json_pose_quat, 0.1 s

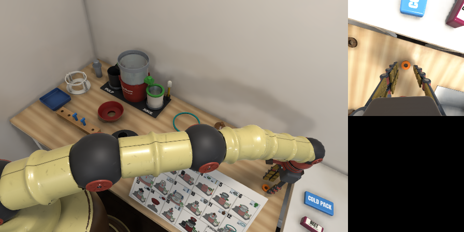R 516 -681 50, -1 2 -100, -99 -17 0, 46. Base. Camera 8 -369 904, 61 17 -78, 37 -92 9
{"arm": {"position": [0.516, -0.681, 0.050], "rotation": [0.005, -0.764, 0.645, 0.009], "gripper": 0.046}, "base": [0.000, 0.000, 0.000]}

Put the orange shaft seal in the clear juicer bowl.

{"arm": {"position": [0.517, -0.683, 0.045], "rotation": [0.002, -0.764, 0.645, 0.005]}, "base": [0.000, 0.000, -0.001]}
